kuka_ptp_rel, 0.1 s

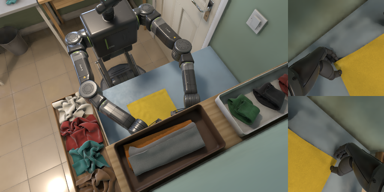R joints 98 9 -86 37 -100 74 -151, 698 -106 28, -32 5 -95, 95 1 -32, 36, tips 15 21 125, 21 72 125, 4 72 125, -12 73 122, -28 75 110. L joints 97 12 -84 39 79 -74 28, 697 128 28, -32 -5 -95, -95 2 32, 37, tips 15 -21 124, 21 -72 126, 4 -73 125, -13 -72 122, -28 -75 109. Torso joints 192. Base. Camera 844 -173 1043, -36 16 -92, 46 89 -3

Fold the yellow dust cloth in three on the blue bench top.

R: PTP_REL {A1 -0.04, A2 -0.04, A3 0.17, A4 -0.28, A5 0.13, A6 -0.31, A7 -0.24}
R: GRIP(35.9)
L: PTP_REL {A1 0.07, A2 -0.29, A3 0.07, A4 -0.55, A5 0.04, A6 -0.03, A7 -0.27}
L: GRIP(36.6)
